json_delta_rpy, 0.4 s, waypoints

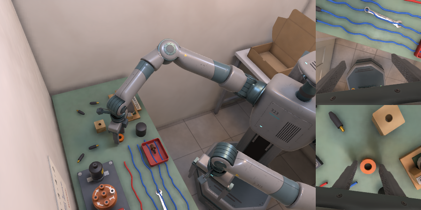R 604 -599 23, -1 0 -100, -92 -39 1, 61. L 589 -118 164, 0 0 -100, 0 -100 0, 128. Base. Camera 1034 -97 1096, -53 -36 -77, -64 76 9

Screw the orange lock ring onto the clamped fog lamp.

{"right": {"position": {"x": -0.5, "y": 0.0, "z": -9.6}, "rotation": {"roll": 0.0, "pitch": -0.2, "yaw": 0.0}}, "left": {"position": {"x": -0.2, "y": 0.1, "z": 0.1}}, "base": {"forward": 0.1, "left": 0.2, "turn_left": 0.0}}
